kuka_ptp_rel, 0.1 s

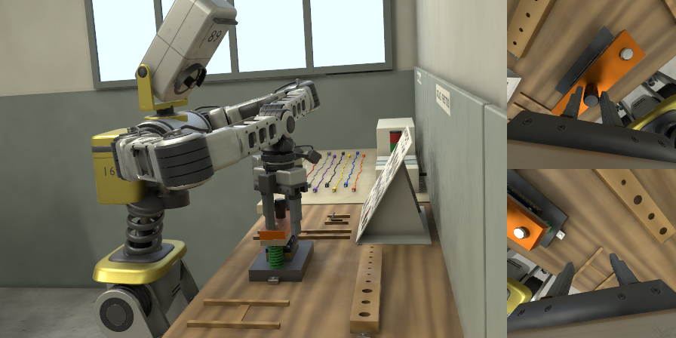R joints 96 56 -87 127 -82 94 19, 340 -190 156, 0 0 -100, 80 -60 0, 65. L joints 104 21 -94 122 -78 85 38, 297 25 153, 0 1 -100, -88 -47 0, 32. Torso joints 414. Base. Camera 564 -1435 485, -21 96 -16, 98 21 -7

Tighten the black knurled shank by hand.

L: PTP_REL {A1 1.30, A2 -0.04, A3 -1.24, A4 -0.03, A5 0.74, A6 -1.38, A7 12.01}
